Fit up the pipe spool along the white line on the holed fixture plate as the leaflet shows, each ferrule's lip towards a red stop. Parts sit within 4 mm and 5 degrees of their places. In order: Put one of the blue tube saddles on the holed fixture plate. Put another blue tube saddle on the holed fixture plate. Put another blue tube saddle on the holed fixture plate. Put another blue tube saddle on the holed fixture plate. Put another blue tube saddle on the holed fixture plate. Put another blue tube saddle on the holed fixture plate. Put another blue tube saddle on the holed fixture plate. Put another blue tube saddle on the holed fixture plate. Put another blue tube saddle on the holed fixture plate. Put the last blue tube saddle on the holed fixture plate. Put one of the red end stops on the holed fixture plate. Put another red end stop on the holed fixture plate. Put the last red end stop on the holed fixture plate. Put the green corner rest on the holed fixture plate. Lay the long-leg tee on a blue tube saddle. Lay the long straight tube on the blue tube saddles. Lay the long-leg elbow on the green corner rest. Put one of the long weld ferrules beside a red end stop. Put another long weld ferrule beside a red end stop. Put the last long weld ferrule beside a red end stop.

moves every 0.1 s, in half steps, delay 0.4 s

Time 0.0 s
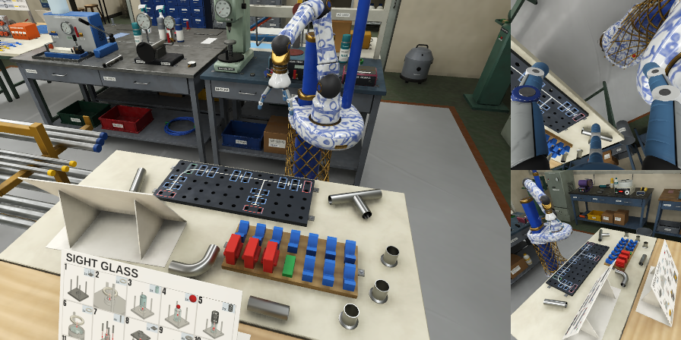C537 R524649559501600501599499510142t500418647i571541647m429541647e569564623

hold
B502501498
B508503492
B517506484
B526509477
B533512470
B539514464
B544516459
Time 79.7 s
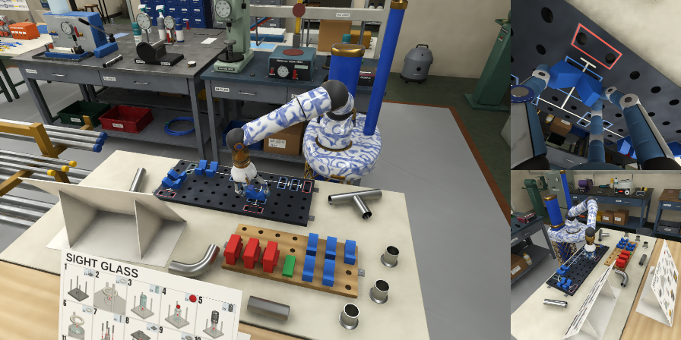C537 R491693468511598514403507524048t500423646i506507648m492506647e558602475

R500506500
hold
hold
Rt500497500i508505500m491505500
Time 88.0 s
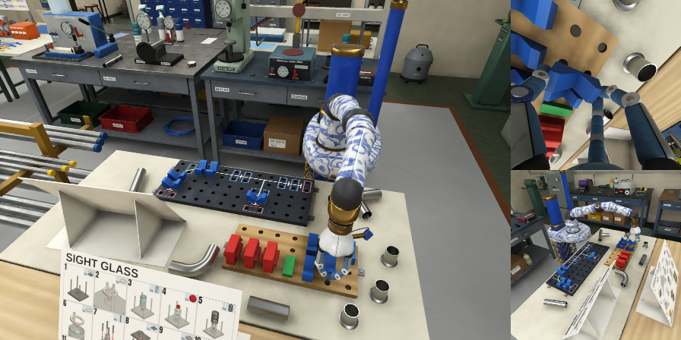C537 R548686376495599484474484405048t500423646i509506647m494507647e578619463

R502500501
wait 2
R500498500
hold
R493490510
R484476528
R470466550e522434523
R457466570e522422532
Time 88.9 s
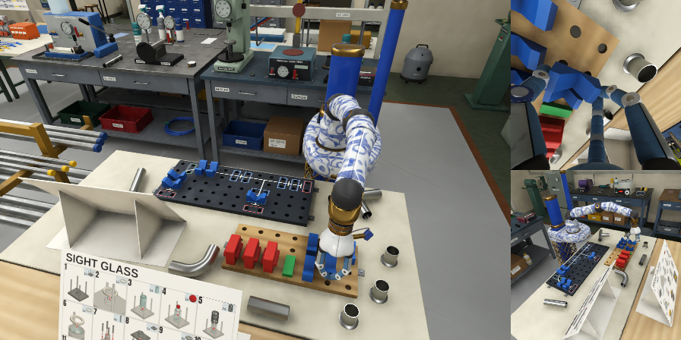C537 R548687376495599484474484405048t500423646i509506647m494507647e578619463

R448472583e514420539
R444478591
R443484592
R443486592
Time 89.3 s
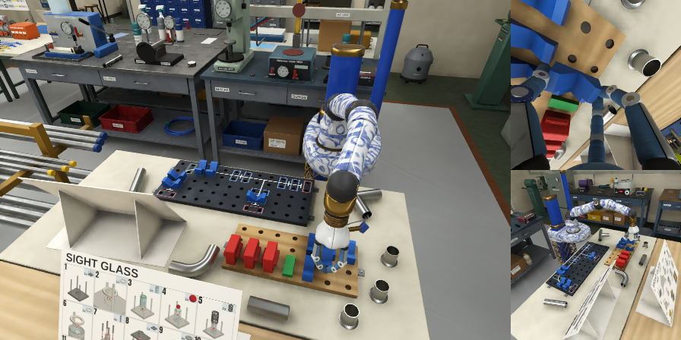C537 R544682383495599484474483405048t500423646i509506647m494507647e582606468

R443488592
R443490592
R443494592
R443494592e482468536
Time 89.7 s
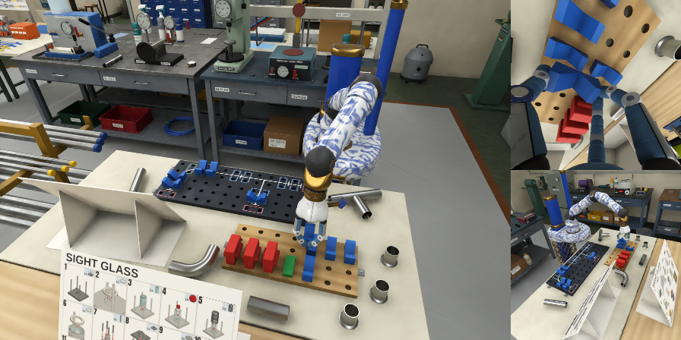C537 R532678402495598483474483405048t500423646i509506647m494507647e581591477

R444496591e481472533
R443496590e475474535
R442498591e472476533
R443498592500500500500e472478533
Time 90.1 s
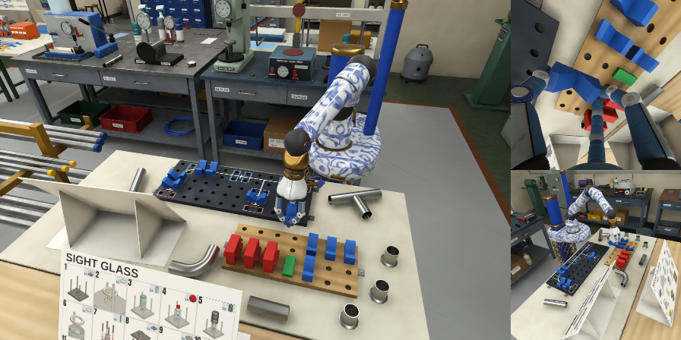C537 R521676422495598483474483405048t500423646i509506647m494507647e577582486

R443500592
R443502592
R444502591
R444504591
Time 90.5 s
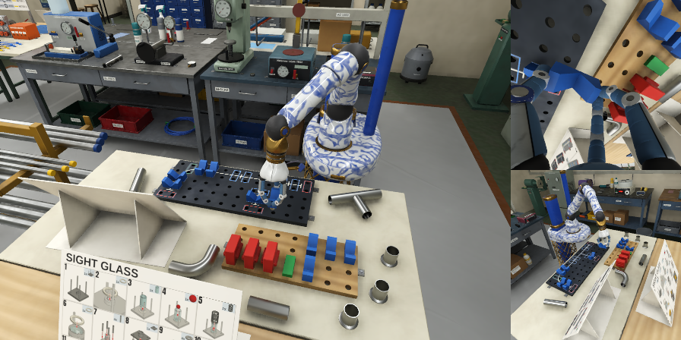C537 R509676441495598483474482405048t500423646i509506647m494507647e572576494

R444504591
R444508591
R444510591
R445514593e459508515
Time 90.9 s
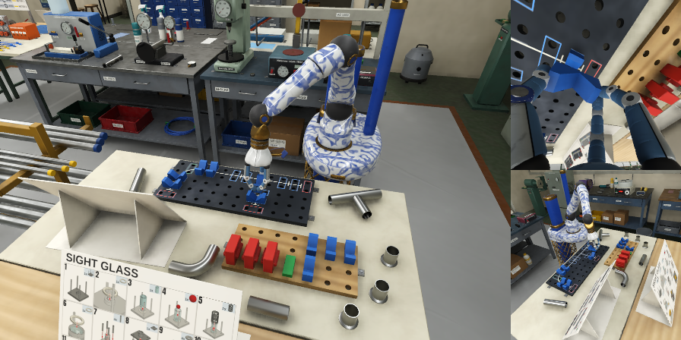C537 R497676461495598482474482405048t500423646i509506647m494507647e564574500

R446520592e456514511
R447526585
R459536567
R477550536
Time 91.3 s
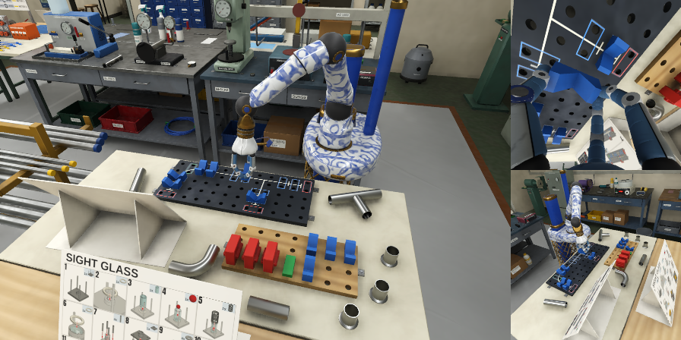C537 R485678480496598482474481405048t500423646i509506647m494507647e555574505

R494544512
R498522504
hold
hold
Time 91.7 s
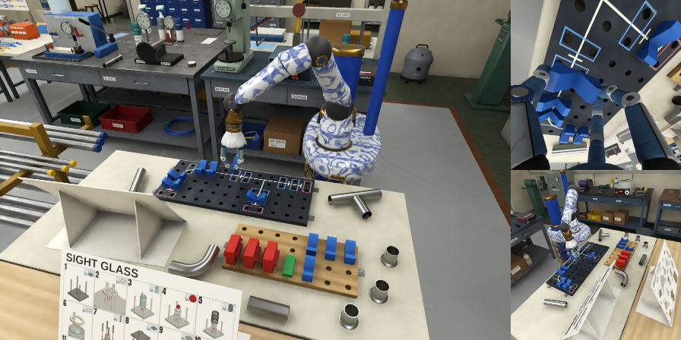C537 R475685496496598482474481405048t500423646i509506647m494507647e545579507

hold
hold
R501502498
R499506497
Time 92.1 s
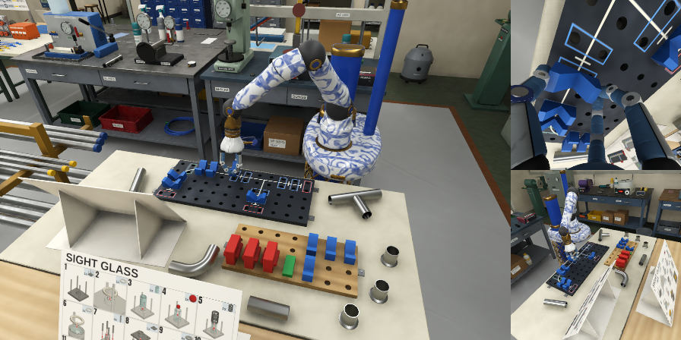C537 R475689497495598482474482405048t500423646i509506647m494507647e544580506

R499510497
R500512500
R502514501
R502516501
R500516500
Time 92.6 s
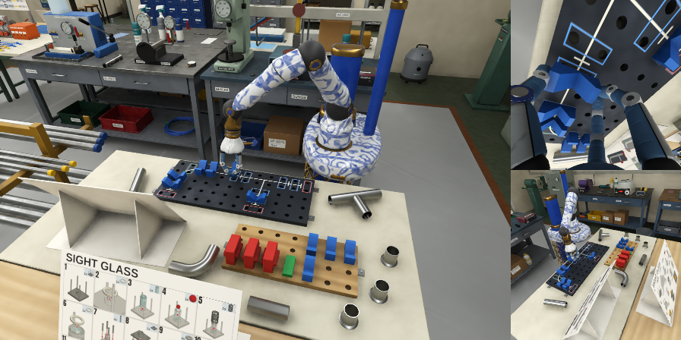C537 R475691496495598482474482405048t500423646i509506647m494507647e543580506

R500512500
hold
hold
R500500500
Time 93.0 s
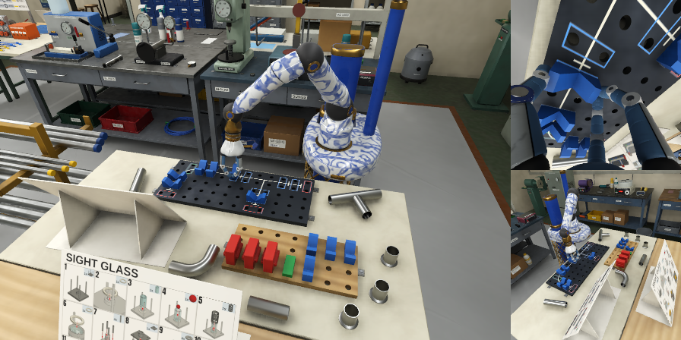C537 R475694496495598482474482405048t500423646i509506647m494507647e542582505

hold
Rt500497501i509505500m492504500
Rt500501502i508504499
Rt500503503i508504499m492504499
Rt500501502i508504499m492503499
Rt500499501i504502501m494503500
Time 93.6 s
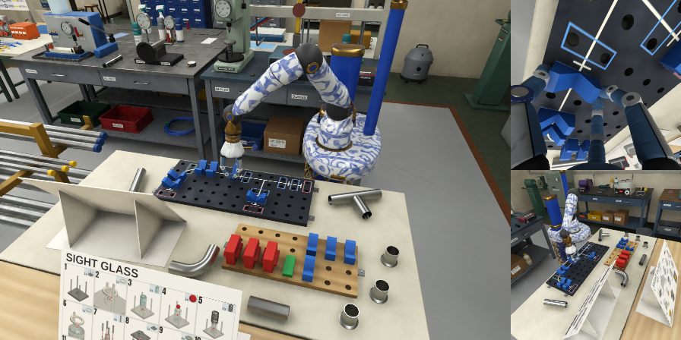C537 R475695496495598482474482405048t500423646i509506647m494507647e542582505

Rt500493498i500500501m497501501
Rt500487494i498499501m500500501
Rt500482491
Rt500496497
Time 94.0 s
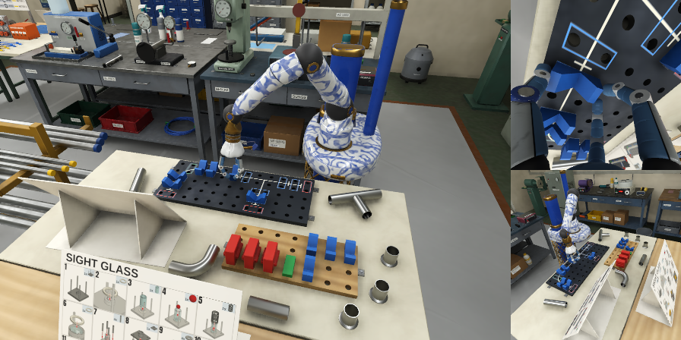C537 R475695497495598483474482405064t500420648i518512646m485512646e542582505

Rt500508503m500499500
R500500500t500515506i501500500m499499500
Rm499499500
Rt500504502
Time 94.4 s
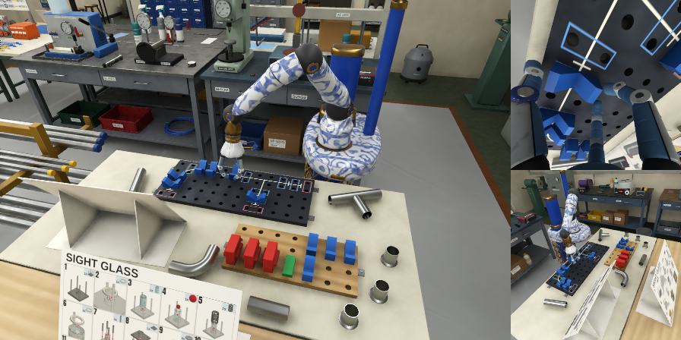C537 R475695496495598482474482405075t500404641i517511647m483512647e541582505

R500496500
R500472500t500496499
R503446495t500492497
R516438470t500497499
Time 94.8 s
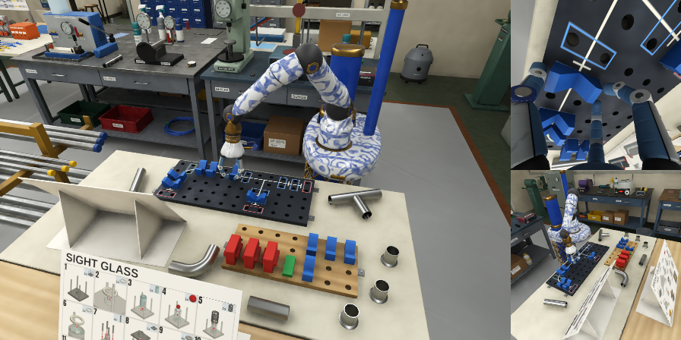C537 R475695496495598482474482405066t500418646i518511647m483511647e541582505

R530444441t500503501e549478487
R542460418e552486477
R549474406t500504501
R550484402m499499499
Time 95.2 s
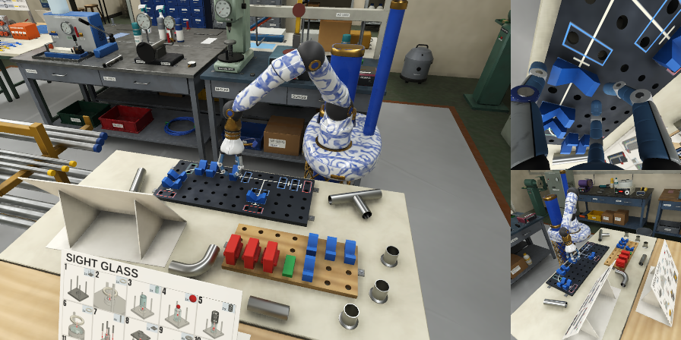C537 R475687495495598482474482405070t500413645i518511647m482511647e547578506

R551488400
R551492400
R551494400
R551494400498500499500
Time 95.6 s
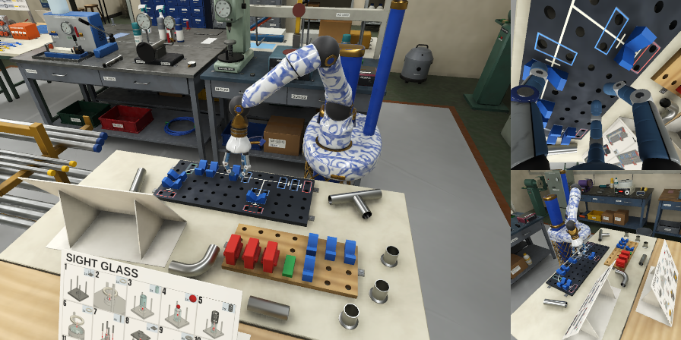C537 R484680478495598483474482405067t500418646i518511647m482511647e557576501

R550494402
R550496402e532522460
R550498402
R550500402
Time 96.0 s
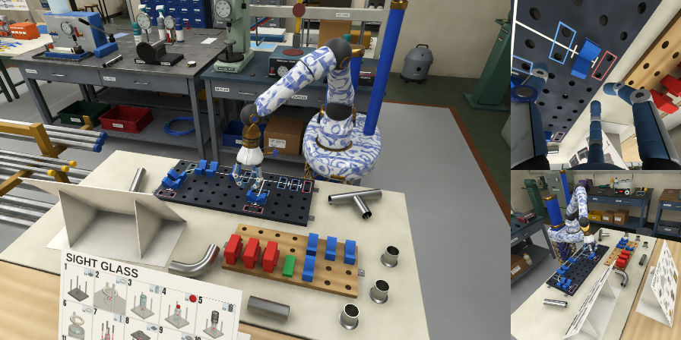C537 R495678457495598483474483405067t500418646i518511647m482510646e565577495

R550500402
R551500400
R551502400
R550504402
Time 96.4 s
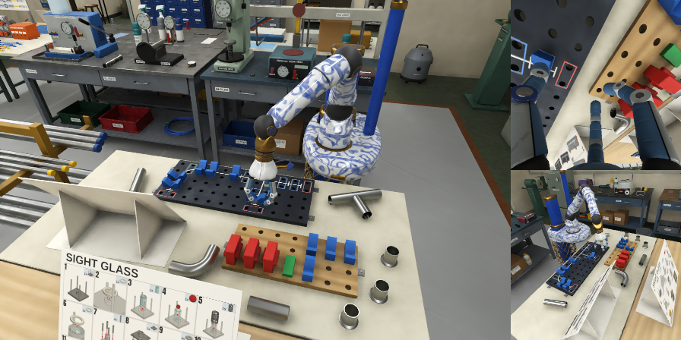C537 R506678436495598483474483405067t500418646i518511647m482510646e571582487

R551506400
R550506402
R550508402
R550512402
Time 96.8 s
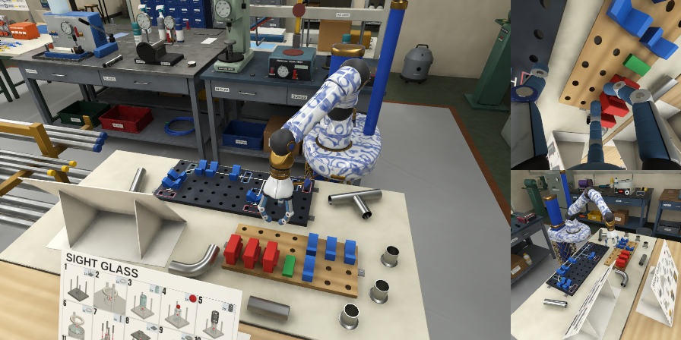C537 R517678415495599484474483405067t500418646i518511647m482510646e575591478

R549518406
R537528429
R521534455
R509522478
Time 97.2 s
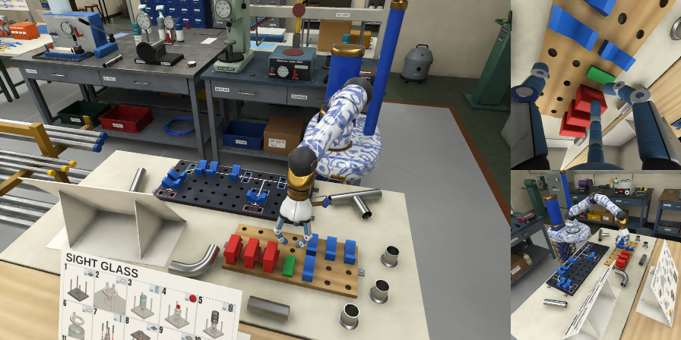C537 R527679394495599484474483405067t500418646i518511647m482510646e575604469

R505508491
hold
hold
R497500501
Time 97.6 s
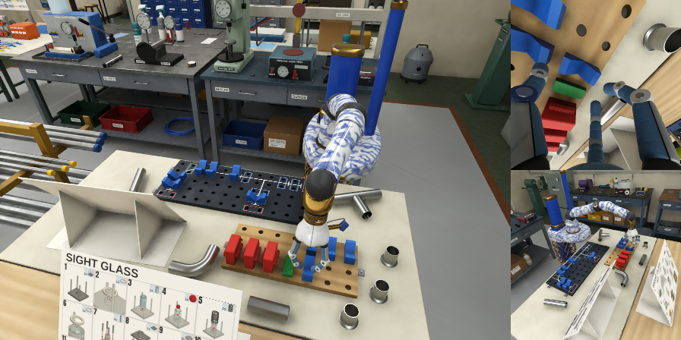C537 R534685380495599484474483405067t500418646i518511647m482510646e572618464

hold
hold
R497498501
hold
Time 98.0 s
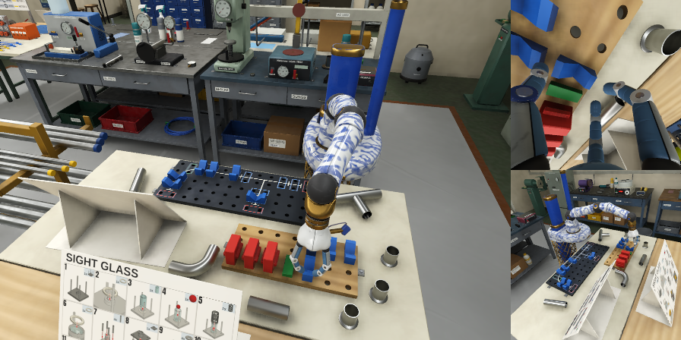C537 R534686380495598483474483405067t500418646i518511647m482510646e572617464

hold
hold
R500508500503500499500
R503516499504500500500
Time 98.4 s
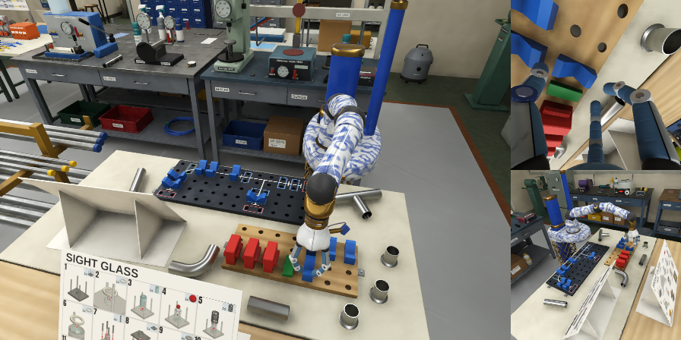C537 R534686380495598483474483405067t500418646i518511647m482510646e571617464

R501522498
R501524498
R500526500
R500526500
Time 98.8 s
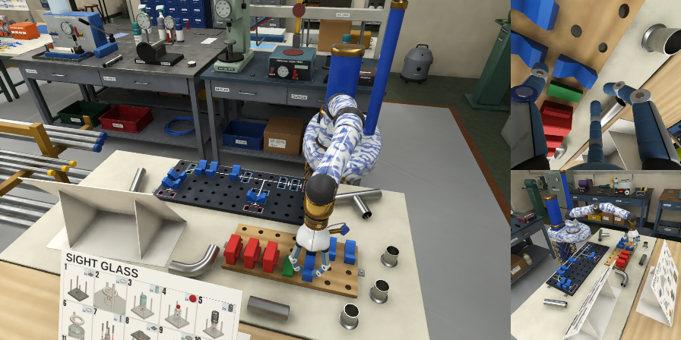C537 R534687380496599485474484405067t500418646i518511647m482510646e570620464

R500520500
R500516500
hold
Rt500498500
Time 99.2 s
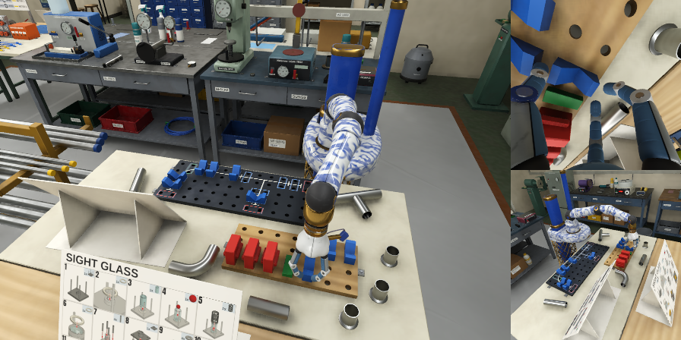C537 R534693380495599485474485405067t500418646i518511647m482510646e571622463

Rt500494498
hold
Rt500500499
hold
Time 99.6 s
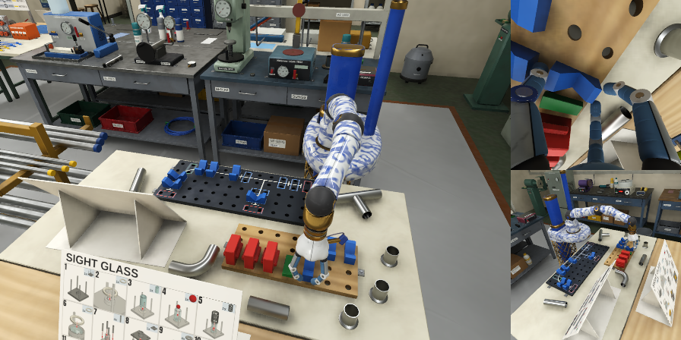C537 R534695380495599485474484405068t500416646i518511647m482510646e571623463

Rt500508501i492495500m508496501
Rt500514502
Ri492495500m509495500
Rt500512500i494496499m507496499
R500500500t500512501i492493498m509493497
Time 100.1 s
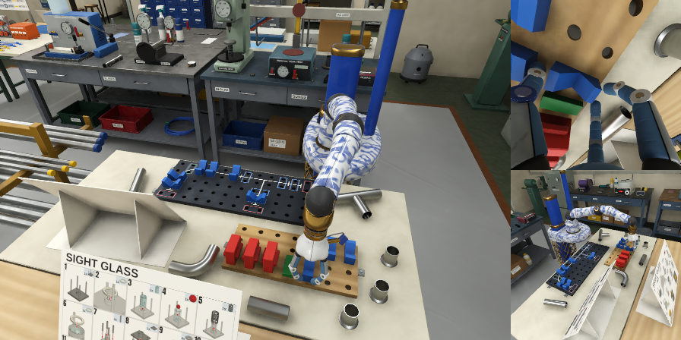C537 R534695380495599485474484405068t500416645i518511647m482510646e571623463

Rt500512502i490491496m511491495
Rt500512503i489488494m512488493
Rt500512505i489486492m511486491
Rt500513506i492486492m507486492
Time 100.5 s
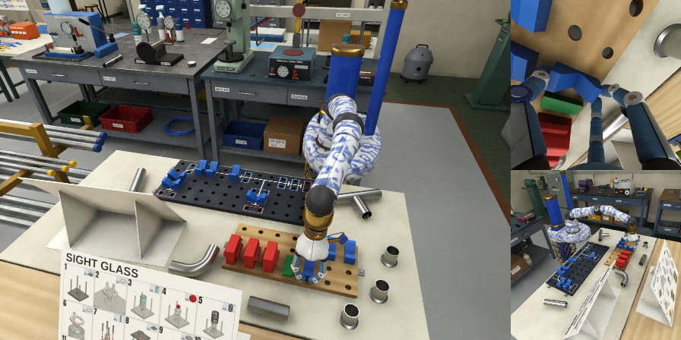C537 R534695380495599485474484405052t500425645i511508648m489508648e571622463

Rt500514506i495487493m504486493
hold
hold
hold
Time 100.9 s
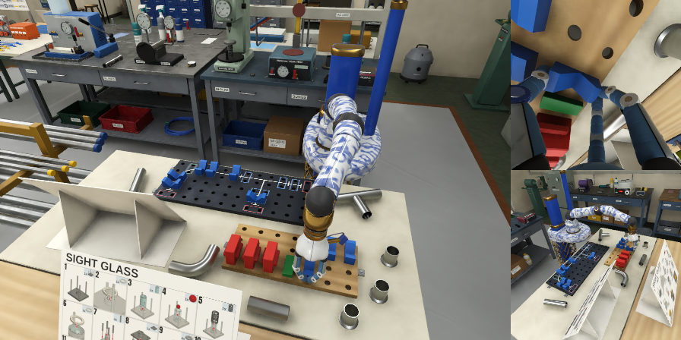C537 R534695380495599485474484405047t500423646i507505648m493505647e571622463

R500490500
R500478500
R500462500
R500454500
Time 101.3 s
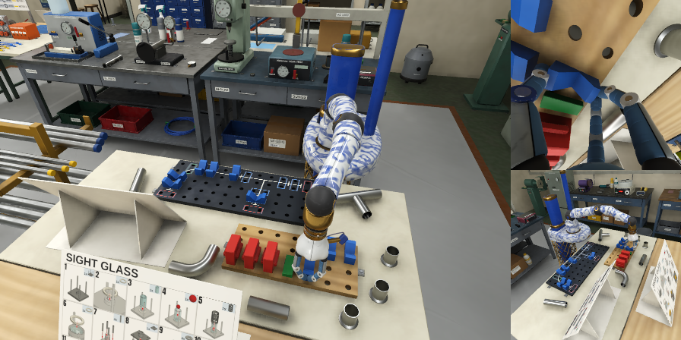C537 R534695380496599485474485405048t500421646i507505647m493505646e571623463

R500466500
hold
hold
hold
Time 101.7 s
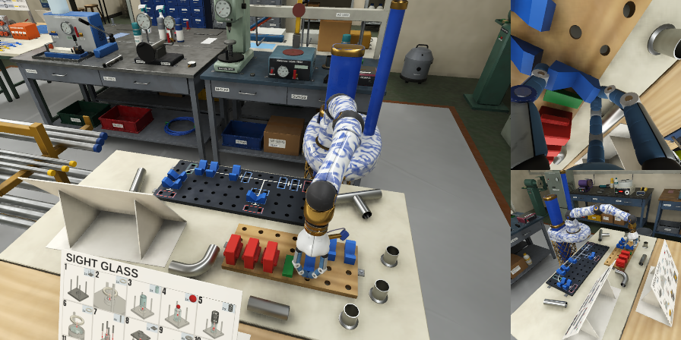C537 R534688380495599485474484405048t500420646i507504647m493504646e570620463

hold
hold
R502498501
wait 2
R500500500
hold
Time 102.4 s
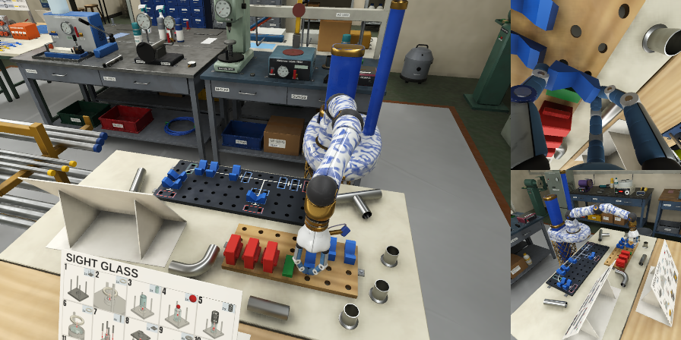C537 R534687380495599485474484405048t500420646i507504647m493504646e570620464

R499496502
R494476515
R487456529e519454512
R476448555501500498500
R468454576
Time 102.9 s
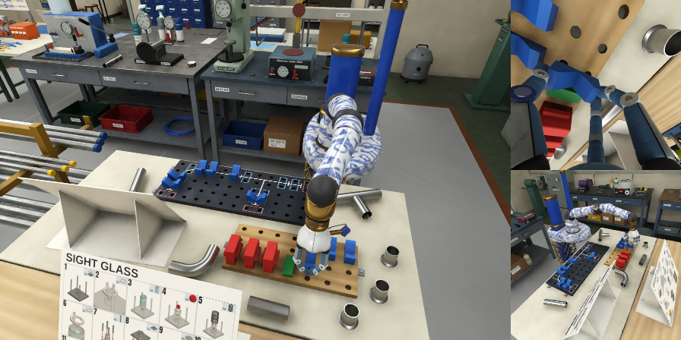C537 R534687380495599485474484405048t500420646i507504647m493504646e570619464

R461460593
R461468597
R459474598
R459480598
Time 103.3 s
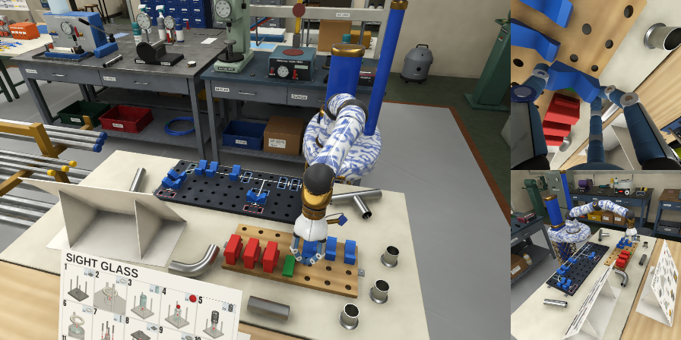C537 R531678388496599485474484405048t500420646i507504647m493504646e575605469

R458484600504500500500
R456488599e498456539
R456490599e495460540
R458492600e490464542
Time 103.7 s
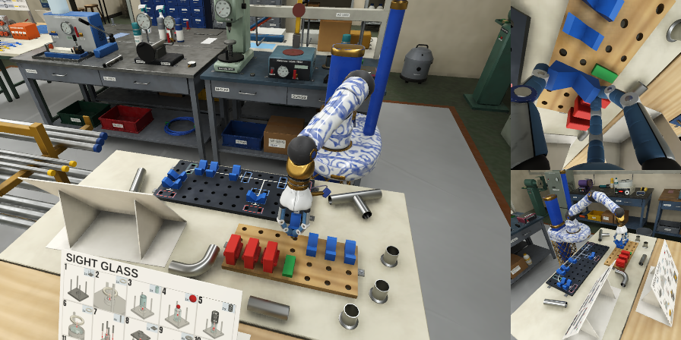C537 R523672408496599484474484405048t500420646i507504647m493504646e576589480

R455494601
R458496600
R456500599
R458502600504500500500
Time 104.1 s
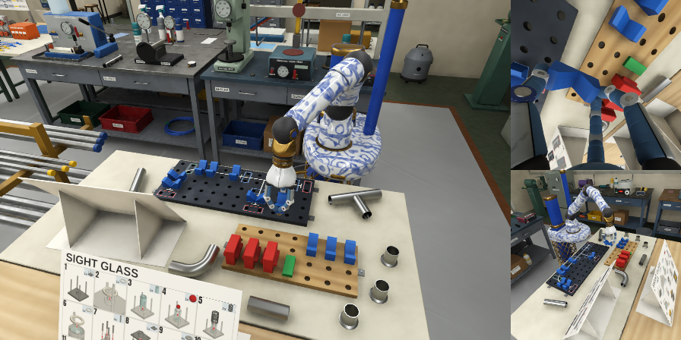C537 R514670429496599485474485405048t500420646i507504647m493504646e575579489

R457504597
R459506598
R459510598
R459514598e477494519
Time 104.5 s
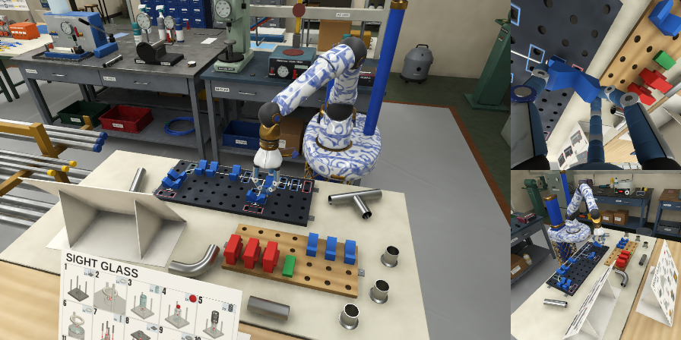C537 R505669450496599485474485405048t500420646i507504647m493504646e571573498

R460520596
R460528592
R465546581
R473560565
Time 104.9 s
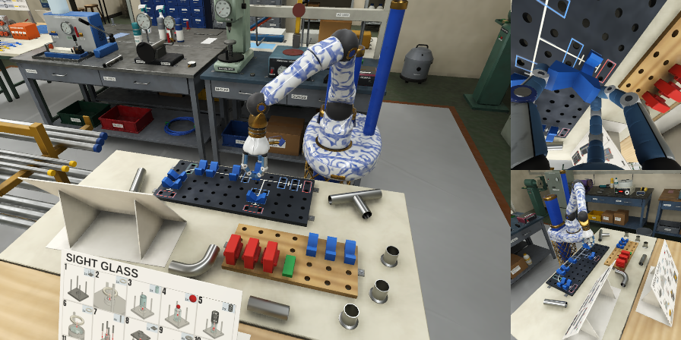C537 R496671471496599486474485404048t500420646i507504647m493504646e566571505

R483566536
R494560512
R499536502502500501500
hold
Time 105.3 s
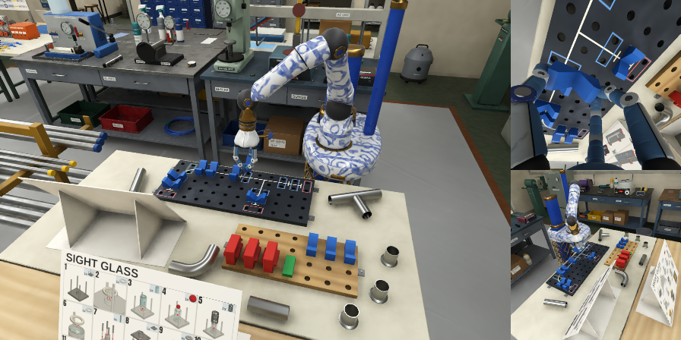C537 R488679490496599486474485404048t500420646i507504647m493504646e557573507

R502500501
hold
hold
R500502500503500499500
